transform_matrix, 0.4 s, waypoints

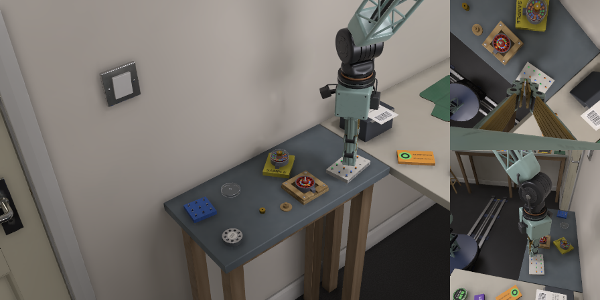R 853 -272 70, 0 -1 -100, 58 -82 1, 4. Camera 70 636 990, 67 -43 -60, -58 -81 -7
matrix: 0.816 0.578 0.003 0.853 0.578 -0.816 -0.010 -0.272 -0.004 0.010 -1.000 0.070; gripper: 0.004

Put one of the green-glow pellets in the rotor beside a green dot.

matrix: 0.815 0.579 -0.001 0.859 0.579 -0.815 -0.004 -0.183 -0.003 0.003 -1.000 0.070; gripper: 0.000
